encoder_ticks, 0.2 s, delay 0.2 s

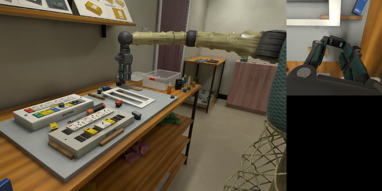R joints 99 80 79 93 91 88 -13, 673 -658 877, 0 0 -100, 45 -89 0, 41. Torso joints 568. Base. Camera 841 388 1138, -26 -91 -34, -97 25 5
3178,2954,2943,3107,3088,3050,1896,41,568,0,0,2048

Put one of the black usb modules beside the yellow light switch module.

3190,2898,2931,3168,3096,3046,1974,32,568,0,0,2048
